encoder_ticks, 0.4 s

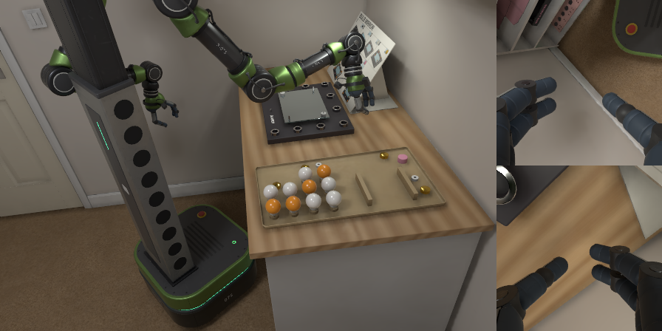R joints 22 26 78 -28 -109 -42, 610 -486 888, 39 -18 -90, 88 35 31, 22, tips 0 -20 146, 12 19 146, -12 19 146. L joints -1 -51 131 0 -97 1, 164 219 790, 39 0 -92, -92 0 -39, 46, tips 0 32 145, 12 -31 147, -12 -30 147. Torso joints 641. Base. Camera -439 -1171 1594, 46 65 -61, 75 -65 -12
2293,2349,2933,1732,803,1569,22,0,-20,146,12,19,146,-12,19,146,2039,1464,3544,2050,943,2055,46,0,32,145,12,-31,147,-12,-30,147,641,0,0,2048

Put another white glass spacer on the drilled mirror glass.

2399,2360,2921,2007,783,1988,23,0,-20,145,12,19,146,-12,20,146,2039,1464,3544,2050,943,2056,46,0,33,146,12,-31,147,-12,-31,146,641,0,0,2048
